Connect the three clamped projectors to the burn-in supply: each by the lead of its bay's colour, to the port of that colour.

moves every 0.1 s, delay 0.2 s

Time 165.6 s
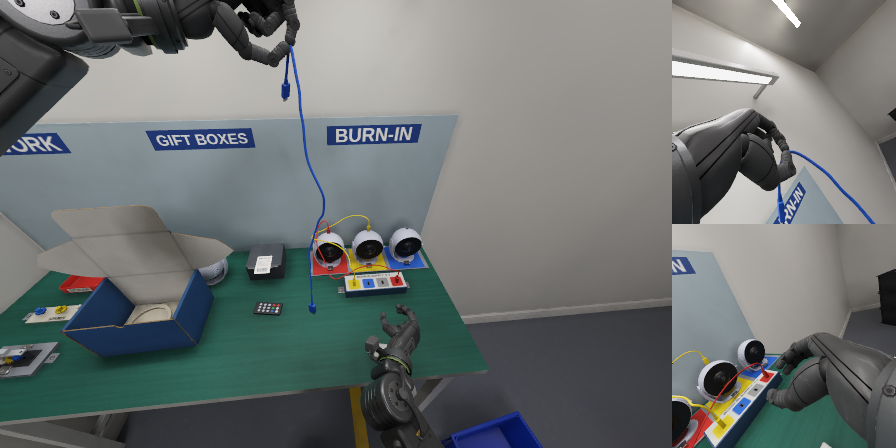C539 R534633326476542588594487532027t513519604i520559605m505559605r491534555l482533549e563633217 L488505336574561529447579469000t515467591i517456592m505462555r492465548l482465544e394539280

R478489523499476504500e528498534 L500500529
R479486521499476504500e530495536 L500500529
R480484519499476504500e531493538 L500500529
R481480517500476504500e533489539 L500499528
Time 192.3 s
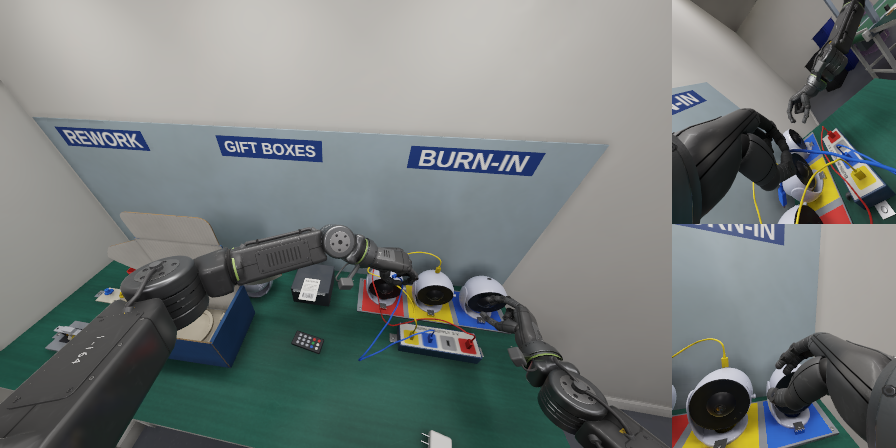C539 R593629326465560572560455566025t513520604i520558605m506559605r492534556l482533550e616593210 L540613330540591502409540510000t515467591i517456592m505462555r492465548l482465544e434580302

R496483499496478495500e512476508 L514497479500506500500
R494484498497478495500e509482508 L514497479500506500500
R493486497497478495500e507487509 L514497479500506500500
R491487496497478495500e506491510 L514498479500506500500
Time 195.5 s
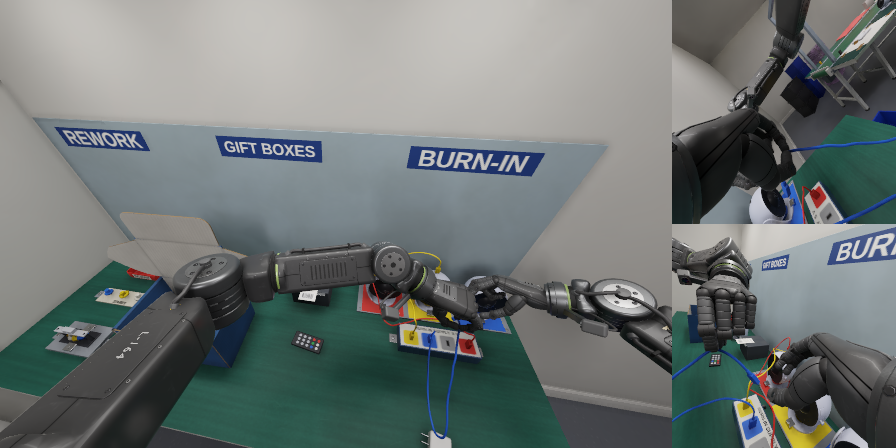C539 R576614317439579493450469581025t513520604i520558605m506559605r492534556l482533550e626578230 L560610303540591491416540535000t515467591i517456592m505462555r492465548l482465544e451580303

R486507491504508507500t500508498i499496499m500497499r500500499l501500499
R483508490504508508500t500501500i500499500m500499500r499500500l500500501
R483508490504507507500m500499500
R484507493503505504500m500500501l500500501
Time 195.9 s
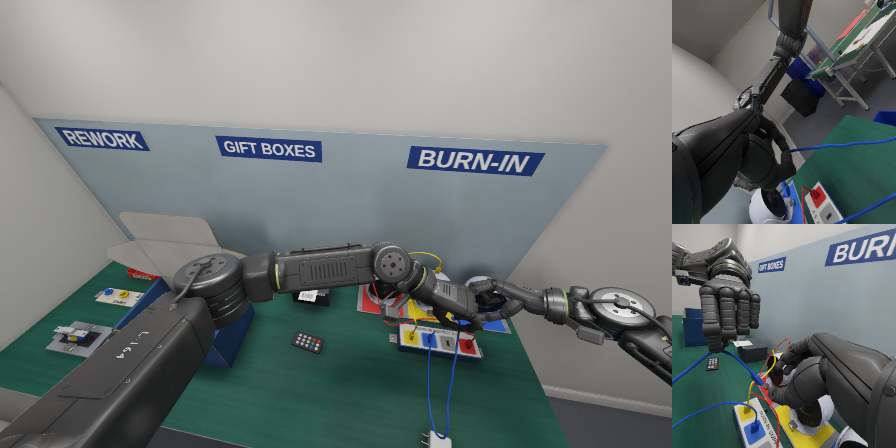C539 R574615316436577498456466583021t513523604i520556605m506558605r492534556l482533549e625581226 L560610303540591491416540535000t515467591i517456592m505462555r492465548l482465544e451580303

R485507495
R486506496r501500500
R490504497
hold
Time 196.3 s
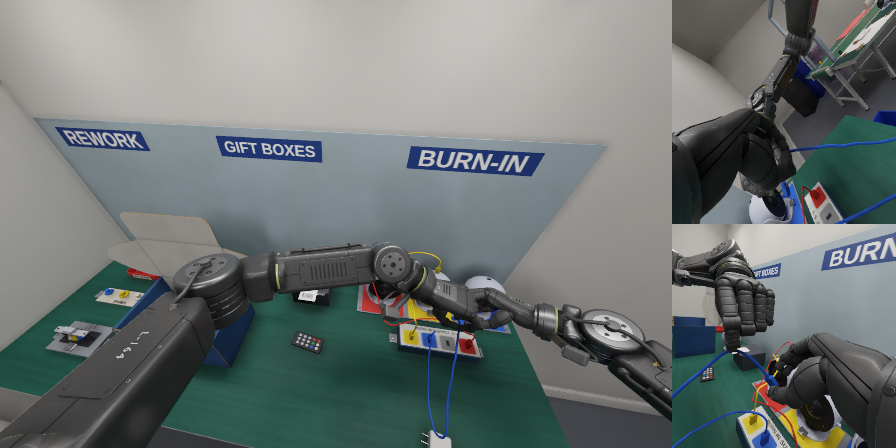C539 R569618314432573505464460584021t513522604i520556605m506557605r491534556l482533550e623585222 L560610303540591491416540535000t515467591i517456592m505462555r492465548l482465544e451580303

hold
hold
hold
R498499498500502500500
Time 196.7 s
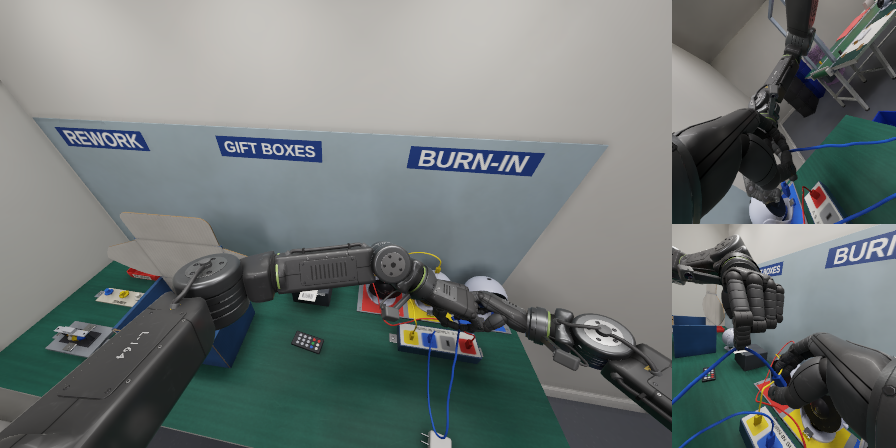C539 R566619314431573505464460584021t513522604i520556605m506557605r492534556l482533550e623585222 L560610303540591491416540535000t515467591i517456592m505462555r492465548l482465544e451580303

R497499498499503499500
hold
hold
hold
hold
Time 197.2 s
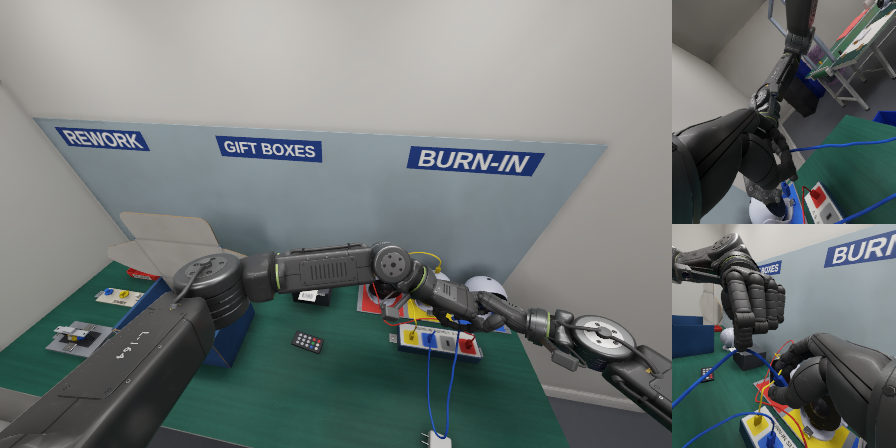C539 R566619313432573506466461585021t513522604i520556605m506557605r492534556l482533550e623584221 L560610303540591491416540535000t515467591i517456592m505462555r492465548l482465544e451580303

Rt500505500i500494500m500495500
hold
Ri500494500m500495500
Rt500504500i500494500m500494500
Rt500504500i500494500m500495500
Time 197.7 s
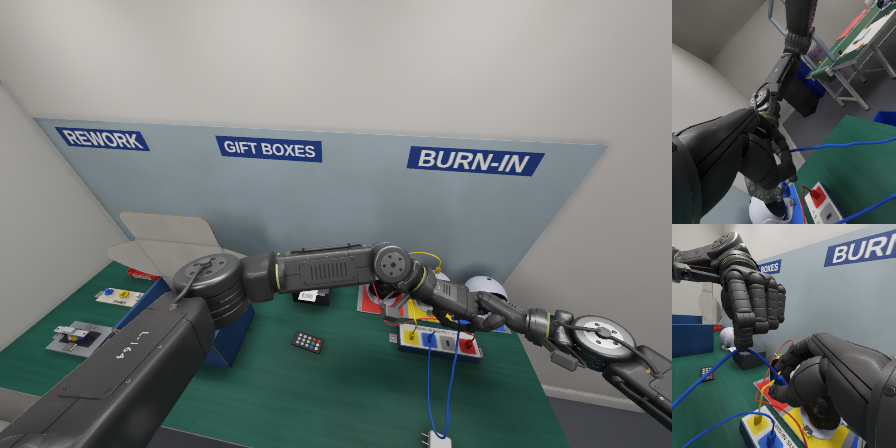C539 R566619313432573506466461586015t513525604i520552606m506554605r492534556l482533550e623584221 L560610303540591491416540535000t515467591i517456592m505462555r492465548l482465544e451580303

Rt500504500i500494500m500494500
Rt500504500i500494500m500494500
Rt499500500m500494500
Rt500506498i499496498m499498498l500500499
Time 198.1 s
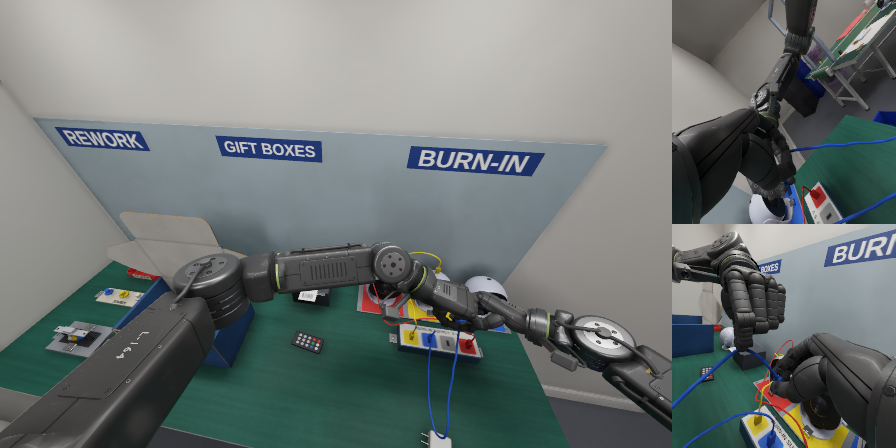C539 R566619313432573506466461586005t513529605i520546606m506548606r492534556l482533550e623584221 L560610303540591491416540535000t515467591i517456592m505462555r492465548l482465544e451580303

Rt501514495i498495497m499496496r500500498l500500498
Rt502520493i497494497m499495496l501500498
Rt502518493r500500497l501500498
Rt502516494i498491497m499493497l501500498
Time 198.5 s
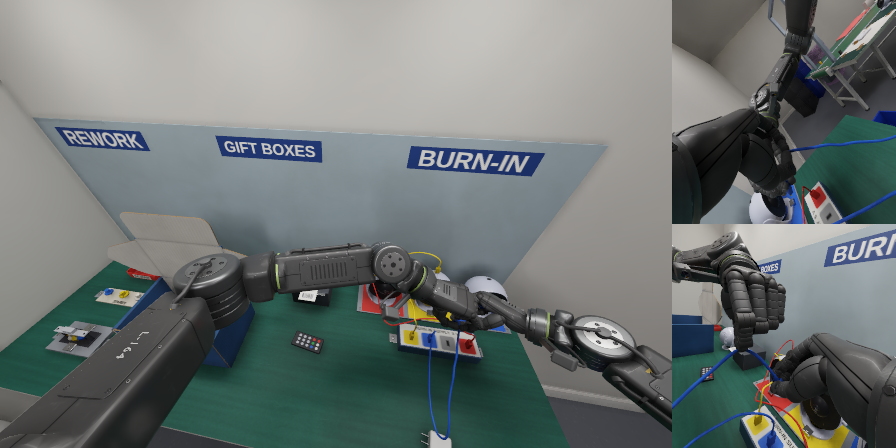C539 R566619313432573506466461586002t512530605i521544605m505545605r492534555l482533549e623584221 L560610303540591491416540535000t515467591i517456592m505462555r492465548l482465544e451580303

Ri498490496m499492496r500500498
R499499499r500500498l500500498
hold
Rt502516494r500500498l500500498
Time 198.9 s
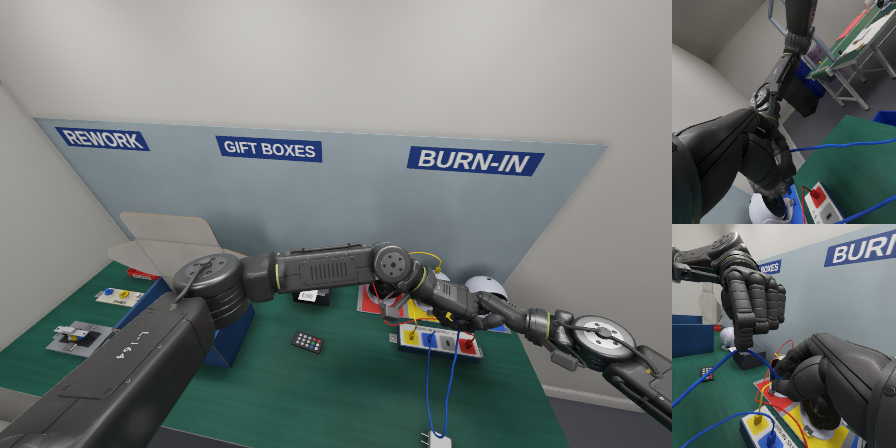C539 R566619313432573506466461586001t513532604i521544606m504546605r492534552l483533547e623584221 L560610303540591491416540535000t515467591i517456592m505462555r492465548l482465544e451580303

hold
Rr499500498l500500498
Lt500498498i500501498m500501501r500500501l500501501
Lt499505500i498493500m500501504r500502502l500500501
Rr500501498l500501499 Lt499511501i498486500m500500505r500501506l501501504
Lt499513500i498486500m500500505r500500504l500501503
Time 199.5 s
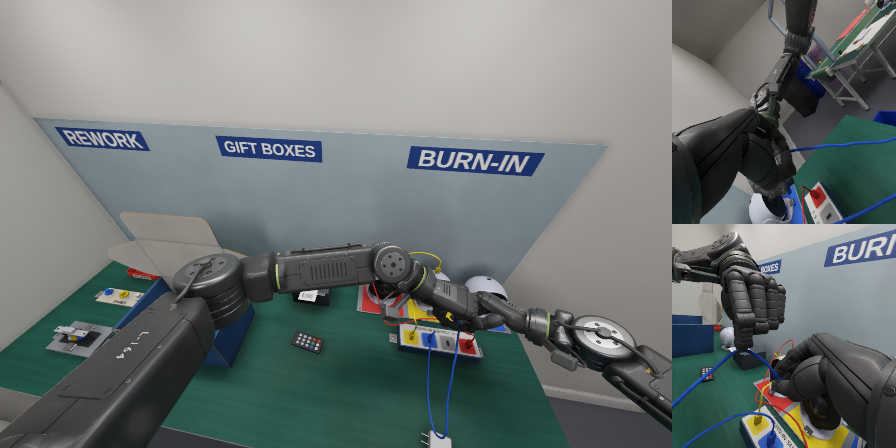C539 R566619313432573506466461586001t512531604i520544606m504545605r492534549l482533544e623584221 L560610303540591491416540535000t515467591i517456592m505462555r492465548l482465544e451580303

Lm500500505r500500503
Lt500504499r500500502l500500501
Lt500501500l500500501
Lr500500502l501501502
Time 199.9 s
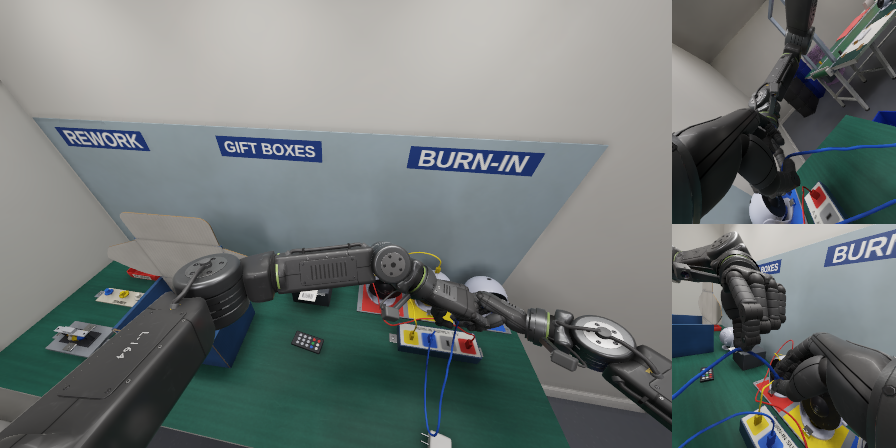C539 R566619313432573506466461586001t512531604i520544606m504545605r492534548l482534543e623584221 L560610303540591491416540535013t514479591i515442591m506463561r492466553l482467548e451580303

Ll500500501
Ll500500501
Ll500500501
hold
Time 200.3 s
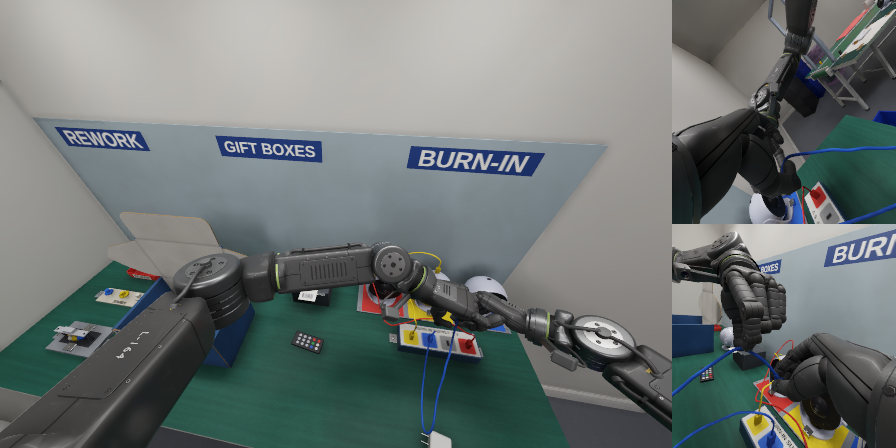C539 R566619313432573506466461586001t512531604i520544606m504545605r492534548l482534543e623584221 L560610303540591491416540535015t514480591i514441591m505463563r492466555l482467549e451580303

R500501501 L496491499
R502504503 L493480500
R503506505 L489475502499497502500
R504507506500501500500 L488478503498493505500
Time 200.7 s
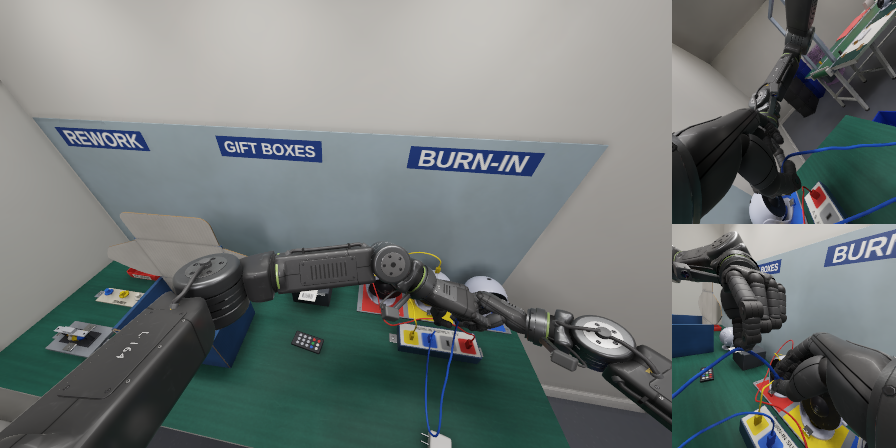C539 R566619314432573506466461586001t512531604i520544606m504545605r492534548l482534543e623584222 L560610303540591491416540535015t514480591i514441591m505463563r492466556l482467550e451580303

R505506507500501501500 L488488505497488508500
R507504508499502502500 L489498506496485511500
R511501510498503503500 L489505507495482512500
R516499513497504504500 L489509507494481513500e499466503
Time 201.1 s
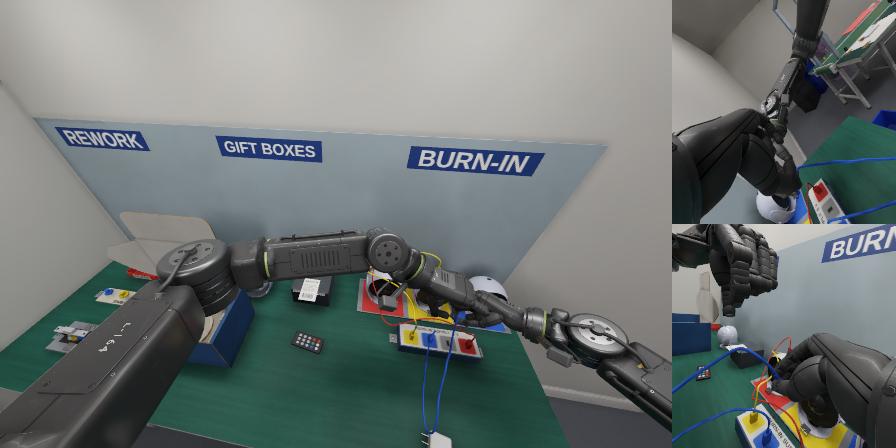C539 R567622316432573507466461586001t512531604i520544606m504545605r492534548l482534543e623585224 L557603305536593492411537528015t514480591i514441591m505463563r492466556l482467550e448572305

R521497516496505506500 L489510508494480512500
R525495519495506507500 L489509509495479511500
R527494521495507508500 L489509510496478509500
R528493521495507508500 L489508512496478507500
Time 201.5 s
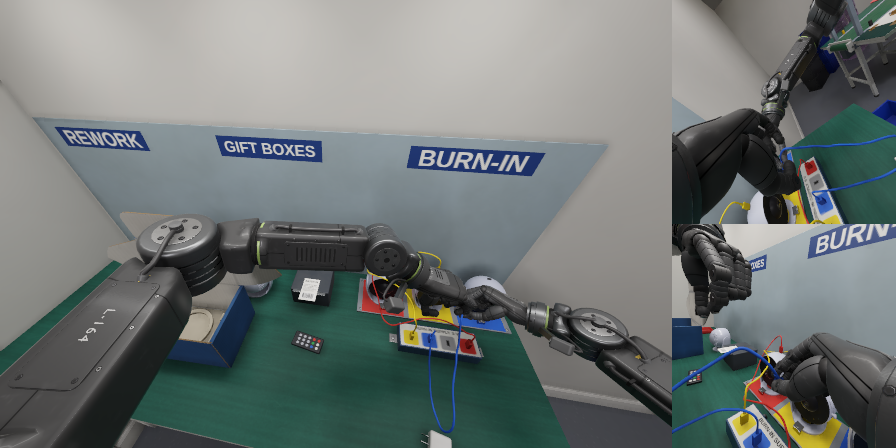C539 R572622320429570507472462588001t512531604i520544606m504545605r492534548l482534543e624586226 L553606308524597492403524506015t514480591i514441591m505463563r492466556l482467550e446561306

R528493521494507508500 L489508513496477506500
R528493521494507508500 L489508514497477504500
R527493521494507509500e500501517 L490508514498476503500
R527493521494507509500 L490508515498476501500
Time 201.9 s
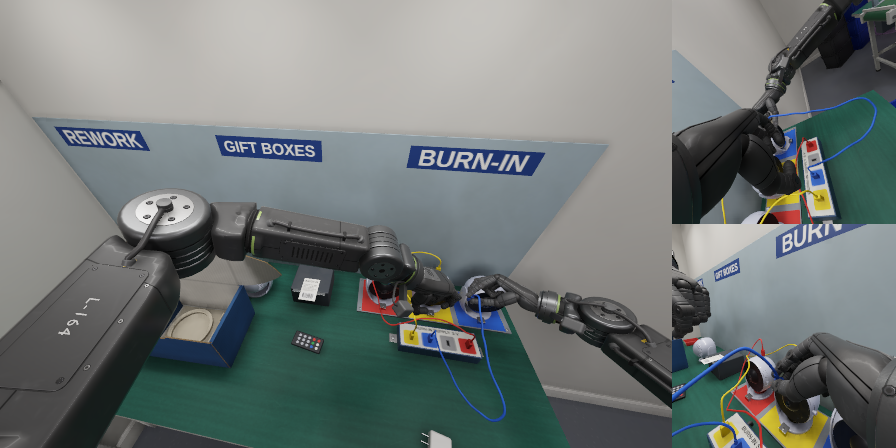C539 R582620328423563508482466592001t512531604i520544605m504545605r492534548l482534543e624586231 L549609312517598492403515479015t514480591i514441591m505463563r492466556l482467550e446552305

R527493520495507509500 L490508516499475500500
R528494520494507508500 L490509516499476498500
R528493521494508508500 L490509516499476496500
R527493521494508508500 L490509516500476495500
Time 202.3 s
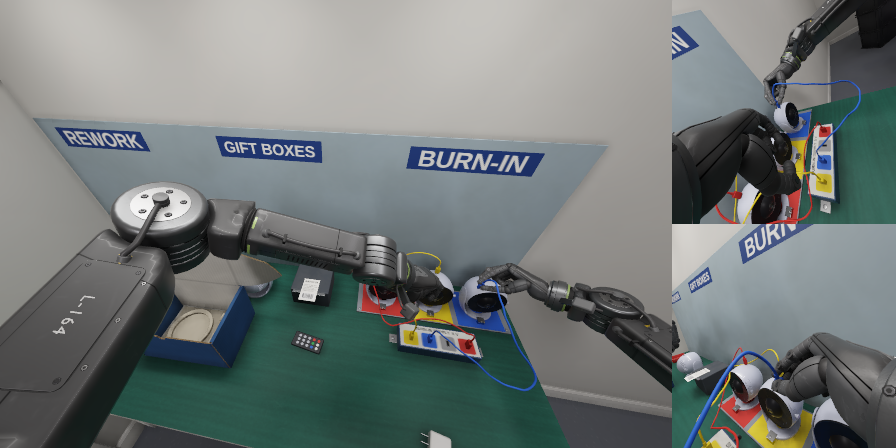C539 R591618336417555510493472596001t512531604i520544605m504545605r492534548l482534543e624586237 L546612318516599494413512453015t514480591i514441591m505463563r492466556l482467550e446550305

R527494521495508508500 L490510515500477493500
R527495520495507508500 L491510515501477492500e492530499
R525496518495506508500 L491512515501478490500e493533498
R522498516495506507500 L492512515502478489500e494533497
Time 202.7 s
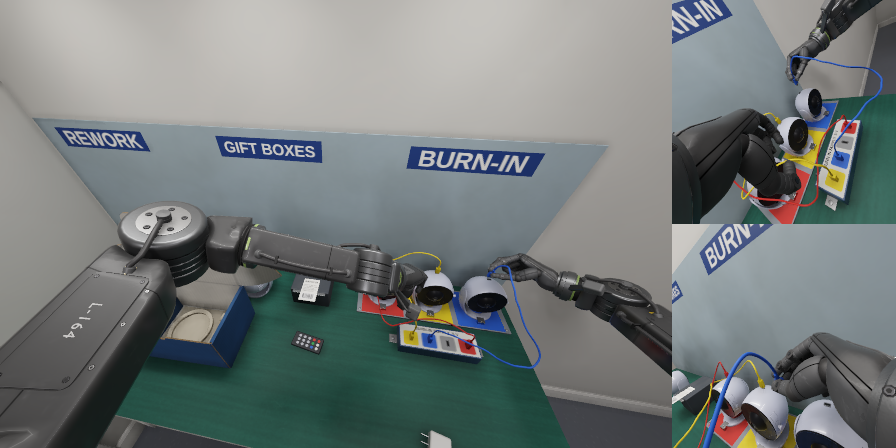C539 R601616343413547514504479598001t512531604i520544605m504545605r492534548l482534543e624585244 L543616323522597499430515431015t514480591i514441591m505463563r492466556l482467550e442559305

R518501513496505505500 L492512515503479488500
R515504511497504504500 L492512514503479488500
R510509507498503503500 L492512514503479488500
R505513504498502502500 L492512514503480487500
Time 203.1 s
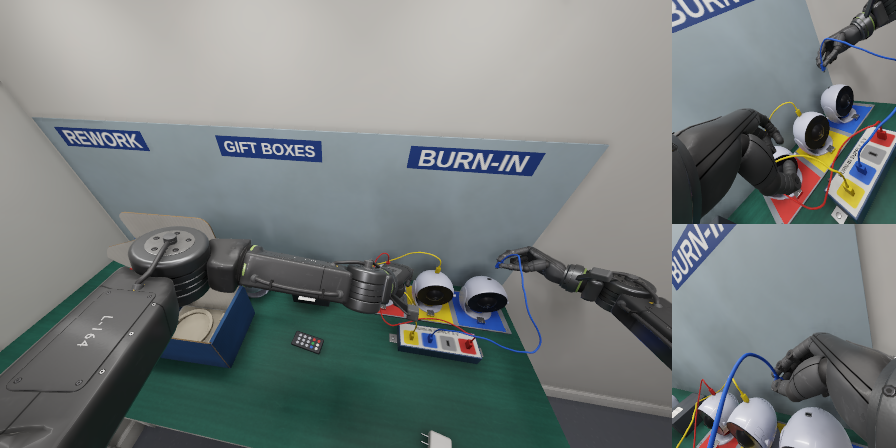C539 R609615350410540517512485598001t512531604i520544605m504545605r492534548l482534543e623587251 L541619329533594508452524415015t514480591i514441591m505463563r492466556l482467550e440569304

R502515501 L493511512503482489500
R499514499 L494509510503486491500
R498510499 L496506506502491494500
L498503502501495497500
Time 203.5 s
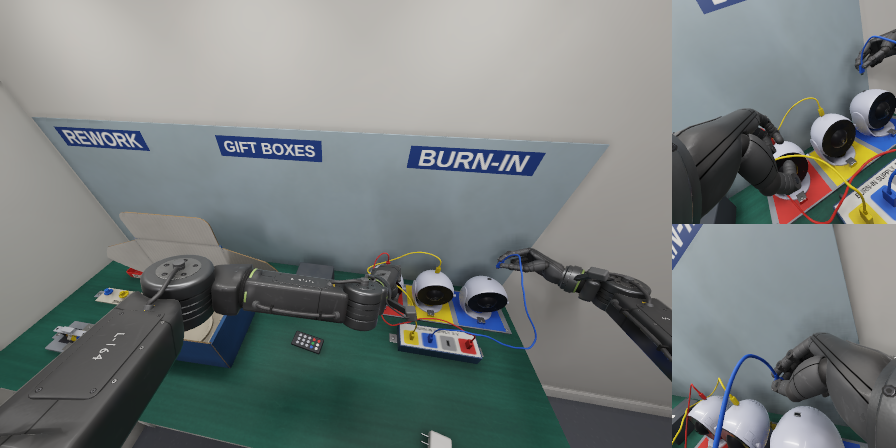C539 R612619352409538518515488598001t512531604i520544605m504545605r492534548l482534543e621590255 L539623335543588520477532408015t514480591i514441591m505463563r492466556l482467550e439582302

hold
hold
hold
hold
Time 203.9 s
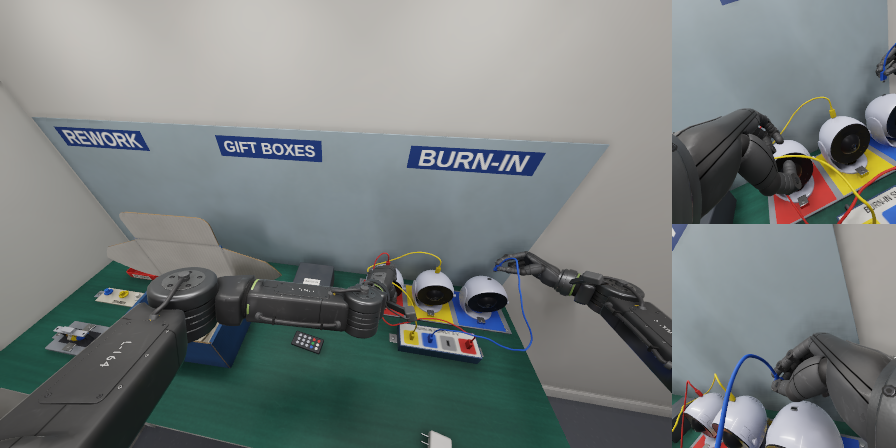C539 R612622352409538518515488598001t512531604i520544605m504545605r492534548l482534543e620592255 L538625337546585525487534407015t514480591i514441591m505463563r492466556l482467550e439586300

hold
hold
hold
R499506499497500500500
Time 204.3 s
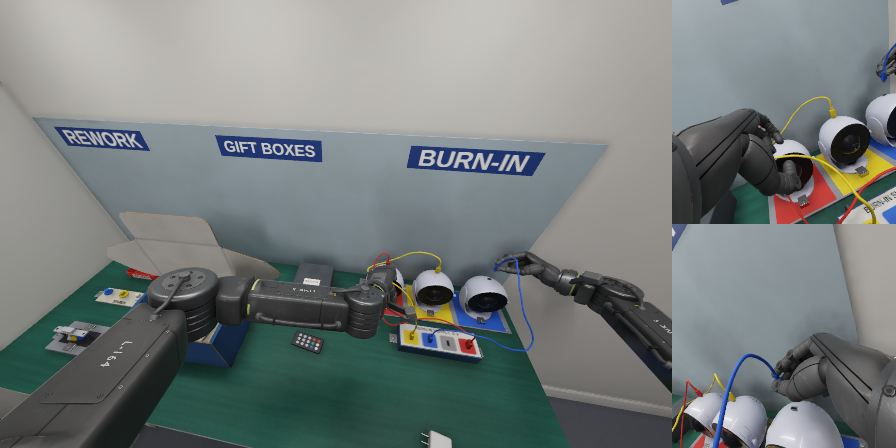C539 R612622352409538518515488598001t512531604i520544605m504545605r492534548l482534543e620592255 L538625337546585525487534407015t514480591i514441591m505463563r492466556l482467550e439586300

R499514499494499500500
R499518500494499500500
R498517500495499500500
R498511499
R499505498499500500500
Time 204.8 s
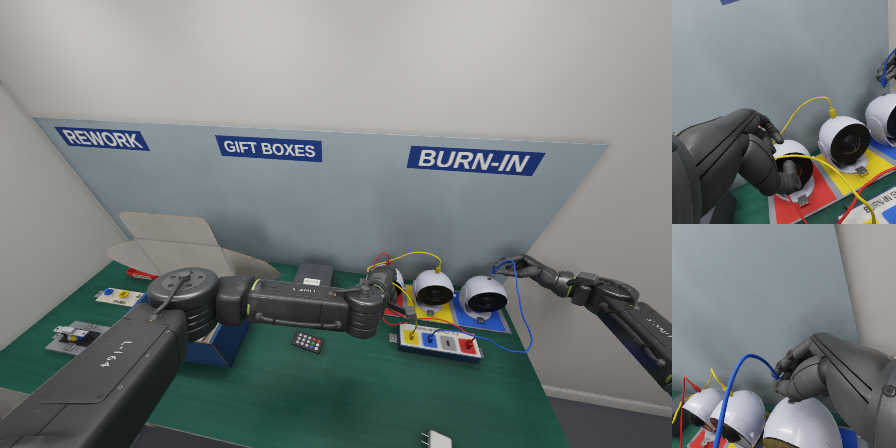C539 R612625353409539516514493599001t512531604i520544605m504545605r492534548l482534543e619592258 L538625337546585525487534407015t514480591i514441591m505463563r492466556l482467550e439586300

R499501498
hold
hold
hold
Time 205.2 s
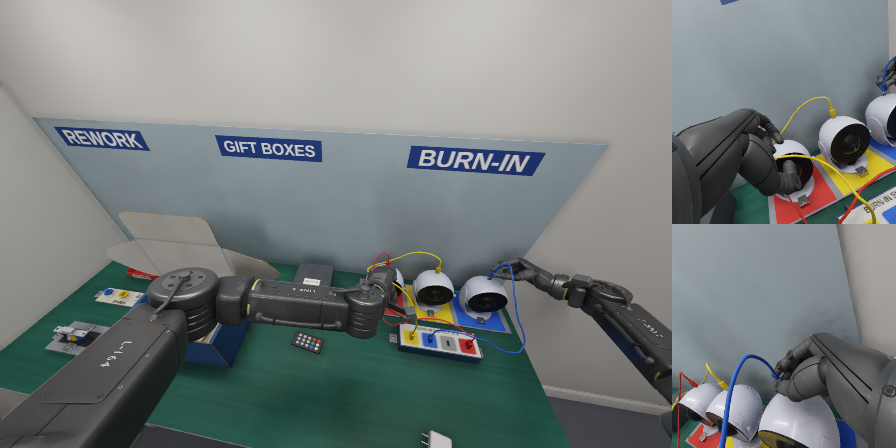C539 R612629353409539515514495599001t512531604i520544605m504545605r492534548l482534543e618594259 L538625337546585525487534407015t514480591i514441591m505463563r492466556l482467550e439586300

hold
hold
hold
R498499499
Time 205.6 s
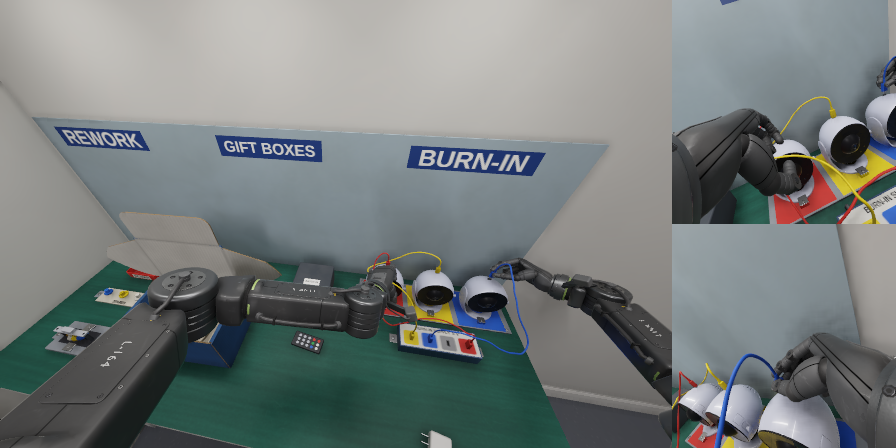C539 R612629353409539515514495599001t512531604i520544605m504545605r492534548l482534543e618594259 L538625337546585525487534407015t514480591i514441591m505463563r492466556l482467550e439586300

hold
hold
hold
hold
